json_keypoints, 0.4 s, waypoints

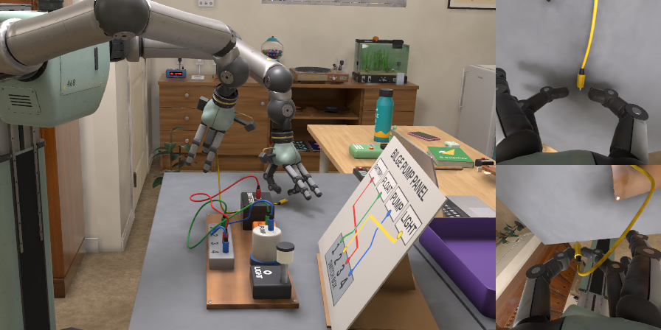R 459 56 177, -36 30 -88, -1 -95 -32, 6, tips 0 -13 144, 23 78 145, 0 10 146, -23 78 145. L 634 185 30, 10 -7 -99, -87 47 -12, 27, tips 0 23 129, 23 -102 129, 0 -21 130, -23 -101 130. Base. Camera 953 -1317 551, -26 92 -28, 96 28 3
{"right": {"points": [501.5, 19.3, 283.0, 458.7, 67.8, 181.1, 458.4, 43.6, 172.9], "thumb": [0.0, -13.1, 143.8], "index": [23.0, 77.7, 144.9], "middle": [0.0, 10.1, 146.0], "ring": [-23.0, 77.7, 145.1]}, "left": {"points": [622.1, 193.0, 148.9, 613.9, 195.6, 27.0, 654.5, 173.6, 32.7], "thumb": [0.0, 23.1, 129.0], "index": [23.0, -102.2, 129.1], "middle": [0.0, -21.1, 130.2], "ring": [-23.0, -101.2, 130.5]}, "base": [0.0, 0.0, 0.000]}

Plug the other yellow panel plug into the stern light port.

{"right": {"points": [501.4, 19.4, 283.3, 458.6, 65.2, 180.5, 458.4, 46.3, 174.1], "thumb": [0.0, 16.3, 125.9], "index": [23.0, 77.6, 144.9], "middle": [0.0, -32.2, 113.6], "ring": [-23.0, 77.6, 144.5]}, "left": {"points": [621.1, 192.1, 118.3, 614.1, 195.3, -3.7, 654.9, 173.2, 2.4], "thumb": [0.0, 22.6, 128.4], "index": [23.0, -101.5, 129.8], "middle": [0.0, -21.4, 130.3], "ring": [-23.0, -102.5, 129.4]}, "base": [0.1, 0.0, 0.000]}
